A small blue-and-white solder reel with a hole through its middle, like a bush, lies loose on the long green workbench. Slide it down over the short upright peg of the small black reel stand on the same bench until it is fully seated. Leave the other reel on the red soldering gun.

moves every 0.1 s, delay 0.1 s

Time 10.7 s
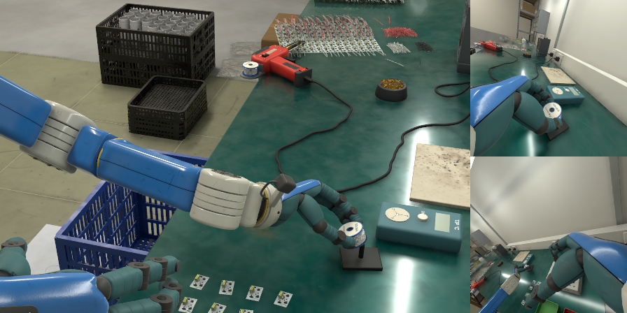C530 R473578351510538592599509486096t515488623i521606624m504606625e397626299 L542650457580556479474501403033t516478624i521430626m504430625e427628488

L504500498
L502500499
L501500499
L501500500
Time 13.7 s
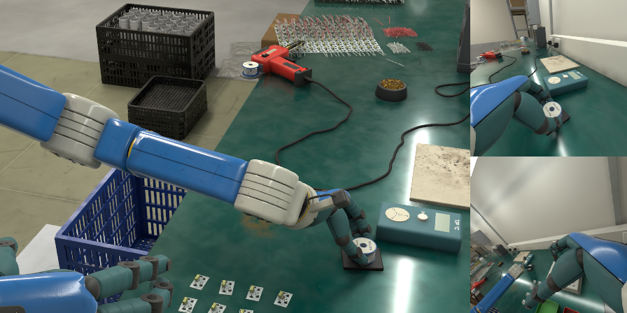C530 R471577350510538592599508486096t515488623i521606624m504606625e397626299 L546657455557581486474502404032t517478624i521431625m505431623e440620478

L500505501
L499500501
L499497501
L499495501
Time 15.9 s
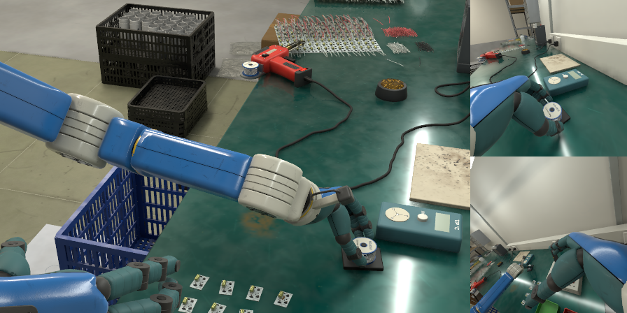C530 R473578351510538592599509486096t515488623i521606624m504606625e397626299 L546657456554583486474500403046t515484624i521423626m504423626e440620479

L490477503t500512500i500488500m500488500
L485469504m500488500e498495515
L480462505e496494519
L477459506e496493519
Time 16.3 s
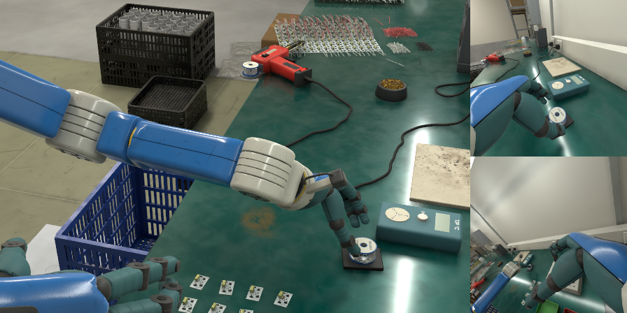C530 R473578351510538592599509486096t515488623i521606624m504606625e397626299 L543649456554583486474500403064t515493625i521413626m504413625e439619483

L477464507
L479470506
L484478504
L490486502
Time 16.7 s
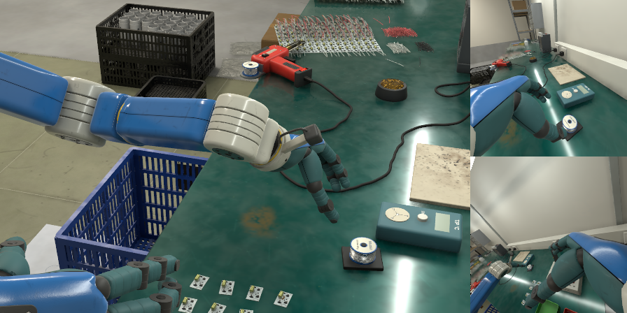C530 R473578351510538592599509486096t515488623i521606624m504606625e397626299 L534635459555583486474500403070t515496624i521411626m504411625e437617490

L495493501
hold
hold
hold
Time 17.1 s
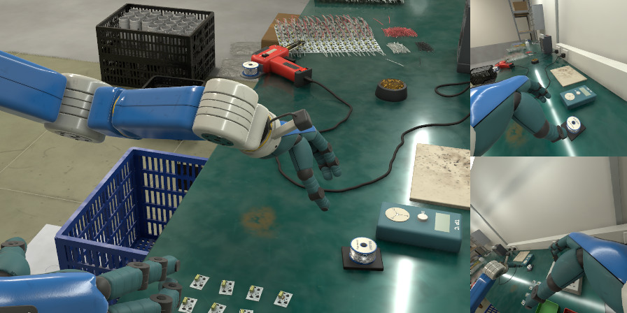C530 R473578351510538592599509486096t515488623i521606624m504606625e397626299 L532632459554583486474500403070t515496624i521411626m504411625e436617491

L499498500
hold
hold
hold
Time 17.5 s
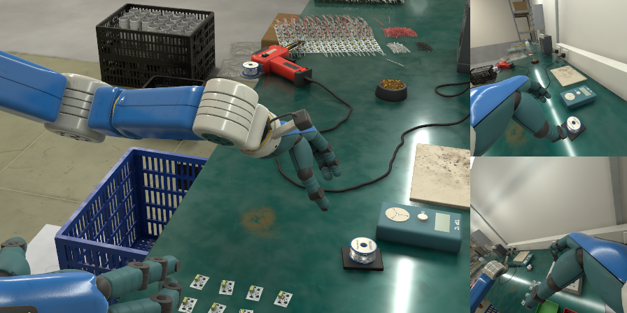C530 R473578351510538592599509486096t515488623i521606624m504606625e397626299 L532632459554583486474500403070t515496624i521411626m504411625e436617491

hold
hold
hold
hold
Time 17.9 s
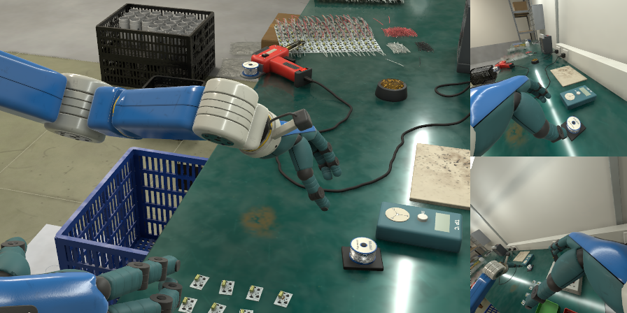C530 R473578351510538592599509486096t515488623i521606624m504606625e397626299 L532632459554583486474500403070t515496624i521411626m504411625e436617491

done
